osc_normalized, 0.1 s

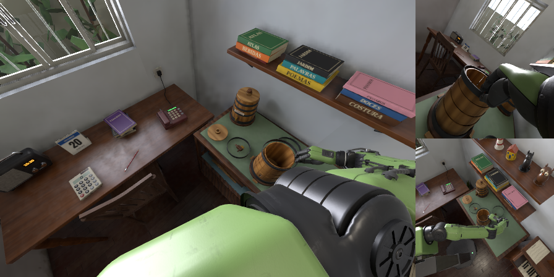R 197 -552 1020, 32 23 -92, 70 59 40, 0, tips 16 42 123, 24 53 125, 6 53 125, -10 43 56. Base. Camera 114 -29 1663, 50 -22 -84, -41 -91 0

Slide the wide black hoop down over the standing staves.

[0.000, 0.000, 0.000, 0.000, 0.000, 0.000, 1.00, 0.000, 0.000, 0.000, 0.000, 0.000, 0.000, 0.000, 0.000, 0.000, 0.000, 0.000, 0.000, 0.000, 0.000, 0.000]
